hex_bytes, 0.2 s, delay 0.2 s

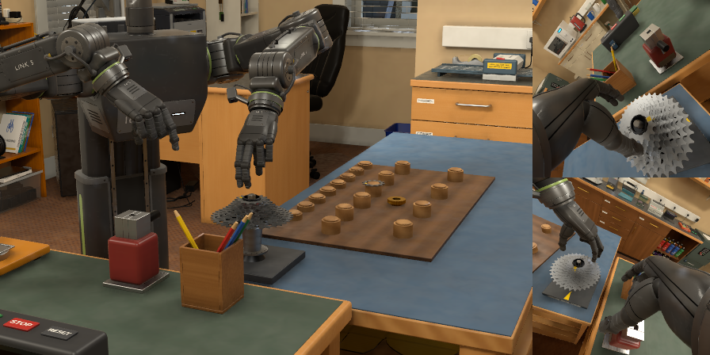R -190 310 1399, 17 96 24, 82 0 -57, 48, tips 12 -2 105, 12 80 105, 5 37 62, -8 34 55, -18 32 50. L -29 385 1448, 2 100 0, 30 0 95, 71, tips 12 2 104, 20 -81 105, 5 -81 105, -8 -34 54, -18 -33 48. Base. Camera 557, 0 26 97, 100 1 0

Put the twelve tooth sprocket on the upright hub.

80080080080080080067B80080080080080080080080080080080080080080080080082080080080080029E7FF7DA8008028238018018197FF800800800800800800800800800
